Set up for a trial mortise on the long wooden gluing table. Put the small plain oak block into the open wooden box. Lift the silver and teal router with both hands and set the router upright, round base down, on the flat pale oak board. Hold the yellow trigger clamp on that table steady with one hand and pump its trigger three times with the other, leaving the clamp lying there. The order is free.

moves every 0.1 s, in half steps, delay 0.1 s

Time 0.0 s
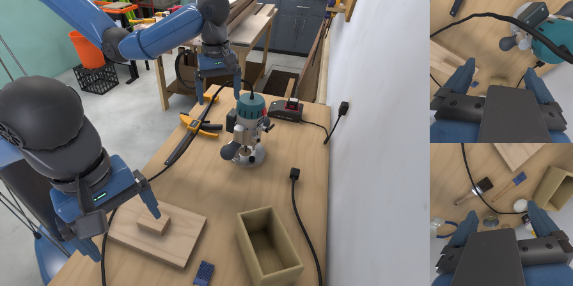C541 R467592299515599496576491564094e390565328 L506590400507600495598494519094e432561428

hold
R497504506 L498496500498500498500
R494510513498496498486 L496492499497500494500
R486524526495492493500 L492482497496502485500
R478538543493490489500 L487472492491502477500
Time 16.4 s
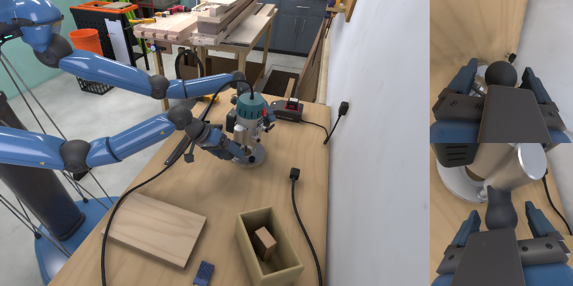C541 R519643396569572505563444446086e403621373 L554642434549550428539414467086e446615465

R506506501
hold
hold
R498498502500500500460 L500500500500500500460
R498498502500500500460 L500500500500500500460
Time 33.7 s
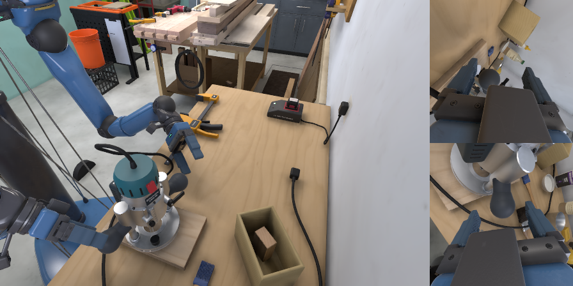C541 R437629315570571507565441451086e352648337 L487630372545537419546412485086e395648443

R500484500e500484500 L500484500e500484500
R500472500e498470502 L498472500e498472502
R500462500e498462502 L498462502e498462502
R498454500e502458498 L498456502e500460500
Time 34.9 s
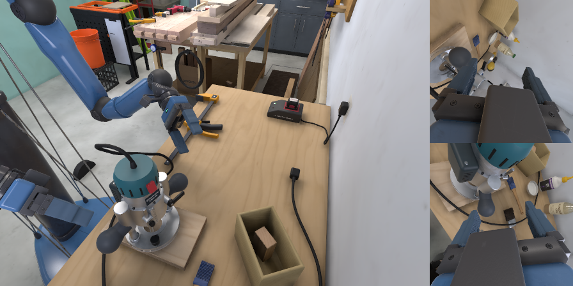C541 R438605315570571507565441451086e354627337 L487606372545537419546412485086e396626442

R500458500e500460500 L500456500e500460500
R500462500e498460502 L500460500e498460500
R498458500e500458500 L500458500e500458500
R498458500e500460500 L498458500e498460500
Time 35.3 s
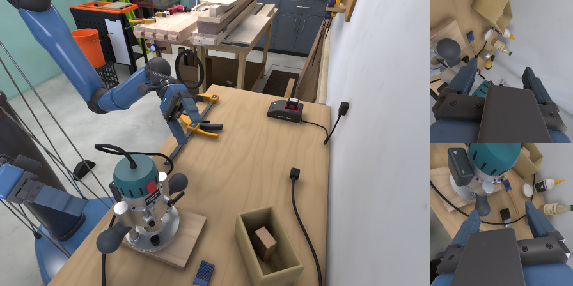C541 R438596315570571507565441451086e354618337 L487597372545537419546412485086e396617442

R500460500e498460502 L498460500e498460500
R500460500e500460502 L500460500e498460500
R500458502e500460500 L500458502e500460500
R500458502e500460500 L500460502e500460500
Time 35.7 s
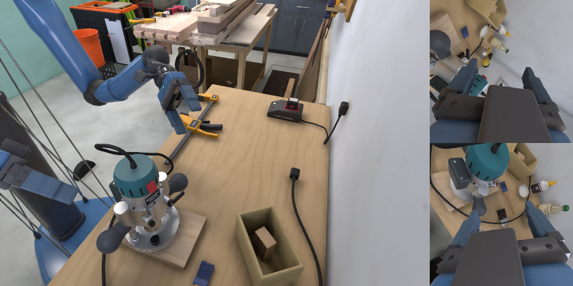C541 R437587315570571507565441451086e354609337 L487588372545537419546412485086e396608442

R500462500e498460502 L500464500e498460500
R500470500e491462505 L500470500e494462501
R498482500e491474505 L500480500e494474501
hold
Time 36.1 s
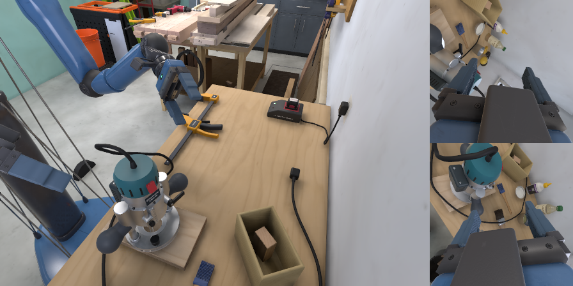C541 R438579315570571507565441451086e353600337 L487580372545537419546412485086e395599443

R500498500
L500498500
hold
hold
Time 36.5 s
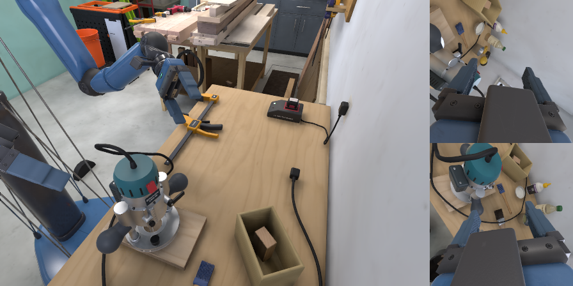C541 R437579315570571507565441451086e352599337 L487580372545537419546412485086e395598443

R498494512 L499502506502500498500
R496490528498498498463 L502510516507500495508
R497486554496492497500 L504520533513502490500
R497484578496490497500 L504530547520504487500
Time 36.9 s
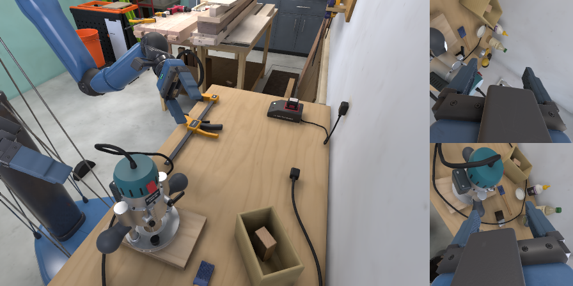C541 R437578319570571507565440453085e352599338 L487582374546539420543412481088e395598443

R500486601496488499500 L506538561528504484500
R505490616496486499500 L506544573533506480500
R510502618498486500500 L503548581537508479500
R514516617500486502500 L501548583539510481500
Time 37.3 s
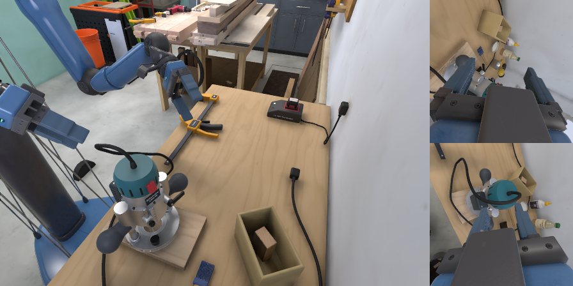C541 R438576342570570511568438461049e352600345 L488591389548550428530413460094e392599447

R521530612501486506500 L499548583539510483500
R526540608503486508500 L499548585539510483500
R530552603505488509500 L499550583541510483500
R535560598507488511500 L499548581540512485500
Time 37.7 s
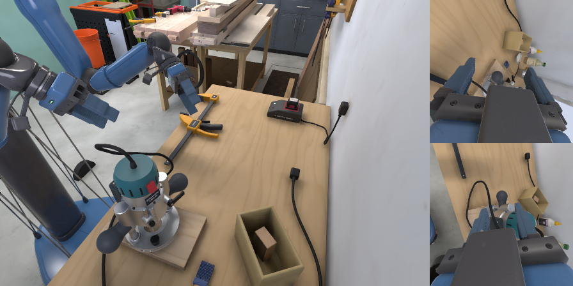C541 R443583367565574519575442468049e352600353 L488602407551562441515426434094e388601450

R536570592508488515500 L498548576540512489500
R537574586510490515500 L500548573540512491500
R537580582512490518500 L503550571537512493500
R538582578513492520500 L503548567537512493500
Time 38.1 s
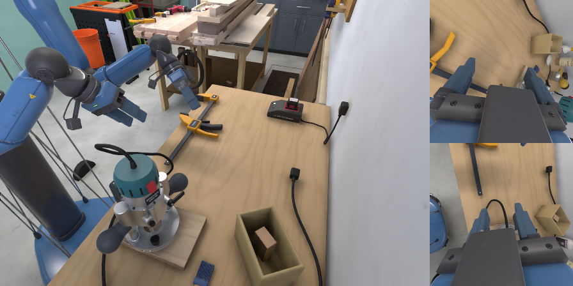C541 R450599387555579528583453471049e354599357 L488613424552573456502448415094e385601452

R538586574513494522500 L504550563537514495500
R539588572513496524500 L506552559535514497500
R537590570515498526500 L511552556535516497500
R536588565516502528500 L511552552535516497500
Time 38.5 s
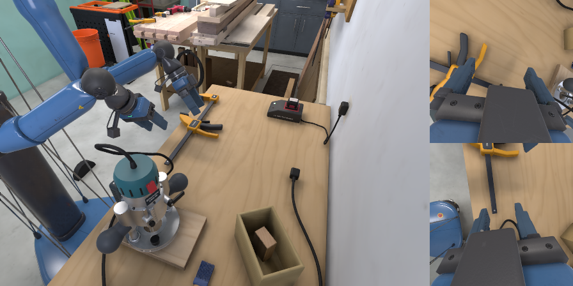C541 R459618404539584538591471471049e362596361 L489624438551581472490473404094e384602453

R534586561514504528500 L512550548533516498500
R531578553512506528500 L512548542528516500500
R525562542511506524500 L512538532522512499500
R516542528508504515500 L509526521516508500500
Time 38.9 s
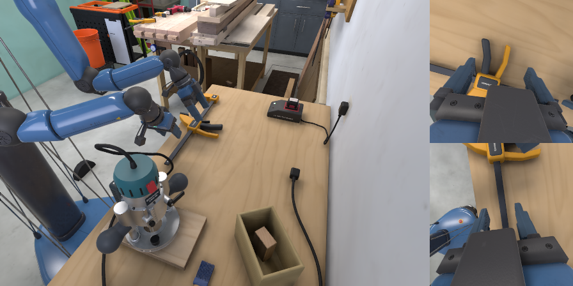C541 R465636417522587545594494467049e374589367 L492635448549586485478495403094e385601454

R509520511505504509500 L503512510508504499500
R502504500502502502500
L498498500500500500500
R500498498
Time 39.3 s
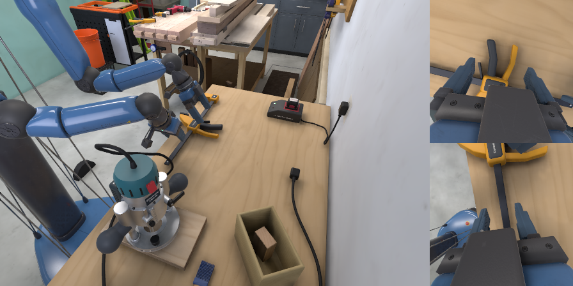C541 R467641420518586547594500465049e380585369 L493638450549586488475501403094e385601454

R502500500 L500500498
R502506502 L504506499
R502514502 L508514499
R503524506 L515528496
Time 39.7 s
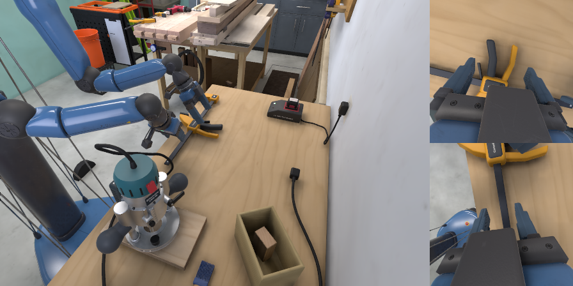C541 R467642420518586547594500465049e380585369 L494639450549586488475501403094e386601454

R503534508 L521540493
R503544510 L527546494
R505546511 L527548492
R505542511 L525546491
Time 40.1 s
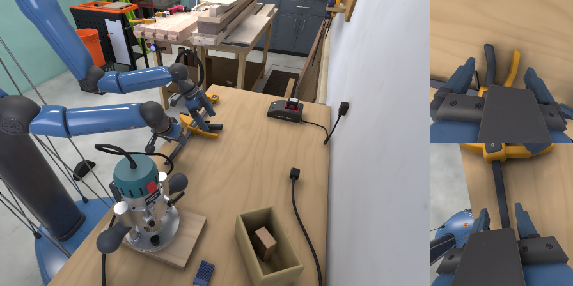C541 R468650422518586547594500465049e382583370 L498648449549587488475501403094e389600454

R503536508 L521538495
R501524506 L515526496
R499514504 L508514497
R500506502 L502506498
